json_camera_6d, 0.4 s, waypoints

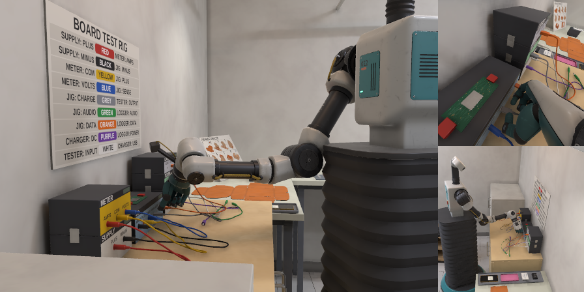R -174 194 1092, -43 90 -5, -3 4 100, 8, tips 18 30 107, 18 64 108, 6 44 74, -10 40 66, -21 39 60. Base. Camera 1198, -1 -100 -8
{"arm": {"position": [-0.174, 0.194, 1.092], "rotation": [-0.905, -0.426, -0.013, -0.033, 0.040, 0.999], "gripper": 0.008, "thumb": [0.018, 0.030, 0.107], "index": [0.018, 0.064, 0.108], "middle": [0.006, 0.044, 0.074], "ring": [-0.010, 0.040, 0.066], "little": [-0.021, 0.039, 0.060]}, "base": [0.000, 0.000, 0.000]}

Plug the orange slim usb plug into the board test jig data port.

{"arm": {"position": [-0.177, 0.211, 1.093], "rotation": [-0.904, -0.426, -0.028, -0.036, 0.012, 0.999], "gripper": 0.008, "thumb": [0.018, 0.030, 0.107], "index": [0.018, 0.064, 0.108], "middle": [0.006, 0.043, 0.073], "ring": [-0.010, 0.040, 0.066], "little": [-0.021, 0.039, 0.060]}, "base": [0.000, 0.000, 0.000]}
